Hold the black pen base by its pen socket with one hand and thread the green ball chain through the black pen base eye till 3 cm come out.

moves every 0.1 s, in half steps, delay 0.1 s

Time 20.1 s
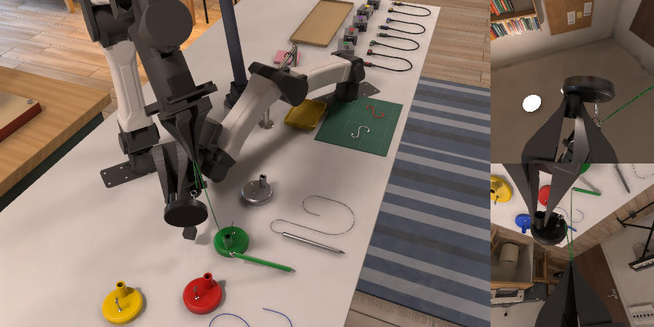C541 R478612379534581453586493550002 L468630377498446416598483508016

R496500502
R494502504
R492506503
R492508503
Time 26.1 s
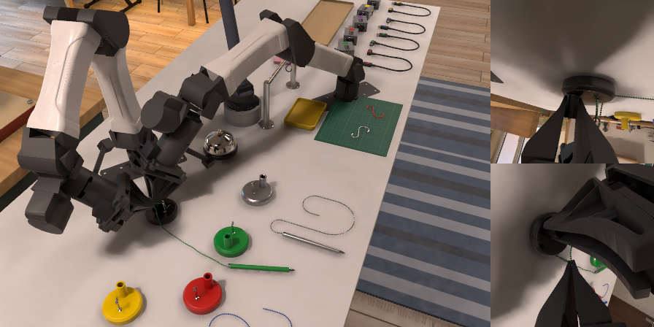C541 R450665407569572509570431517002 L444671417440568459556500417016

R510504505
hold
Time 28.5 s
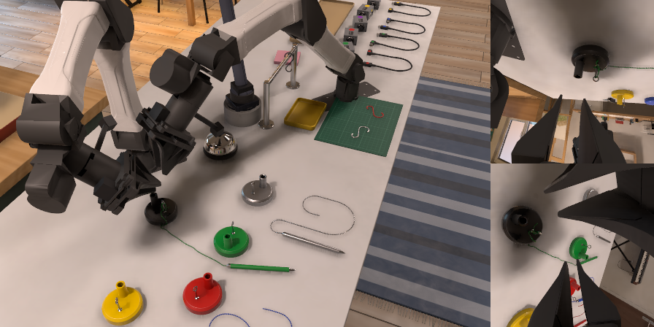C541 R455649404568572509571431517013 L450653423439568459556500417028

hold
hold
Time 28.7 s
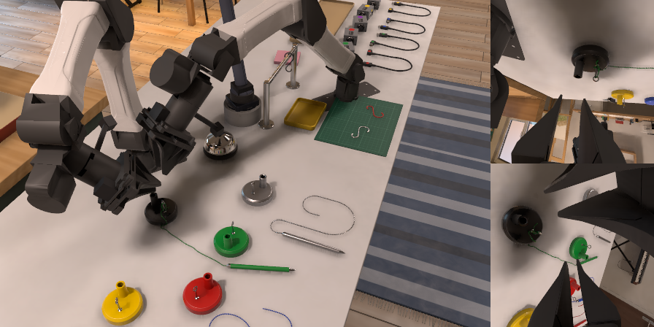C541 R455649404568572509571431517013 L450653423439568459556500417028

done
